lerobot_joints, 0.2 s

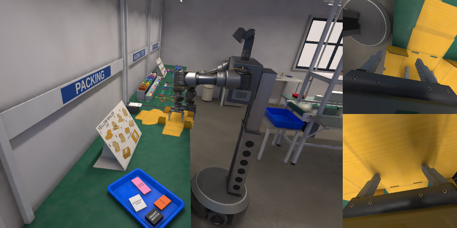R joints 63 16 -92 78 -58 -11 51, 502 -41 17, -1 35 -94, -100 -4 0, 106. L joints 84 3 -112 109 -70 -13 106, 387 43 101, 1 0 -100, 100 4 1, 84. Torso joints 832. Base. Camera 254 1450 774, 17 -89 -42, -97 -23 8
{"right_j1.pos": 62.9, "right_j2.pos": 16.3, "right_j3.pos": -91.5, "right_j4.pos": 77.7, "right_j5.pos": -57.9, "right_j6.pos": -11.1, "right_j7.pos": 51.3, "right_grip.pos": 97, "left_j1.pos": 84.1, "left_j2.pos": 3.5, "left_j3.pos": -112.3, "left_j4.pos": 108.6, "left_j5.pos": -70.2, "left_j6.pos": -12.9, "left_j7.pos": 106.2, "left_grip.pos": 76, "t1.pos": 831.9, "forward.pos": 0.0, "left.pos": 0.0, "turn_left.pos": 0.0}

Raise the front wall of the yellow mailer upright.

{"right_j1.pos": 62.4, "right_j2.pos": 16.5, "right_j3.pos": -91.7, "right_j4.pos": 78.7, "right_j5.pos": -57.5, "right_j6.pos": -12.2, "right_j7.pos": 51.4, "right_grip.pos": 96, "left_j1.pos": 84.2, "left_j2.pos": 3.4, "left_j3.pos": -112.2, "left_j4.pos": 109.2, "left_j5.pos": -70.4, "left_j6.pos": -13.0, "left_j7.pos": 107.0, "left_grip.pos": 76, "t1.pos": 830.7, "forward.pos": 0.1, "left.pos": 0.0, "turn_left.pos": 0.0}
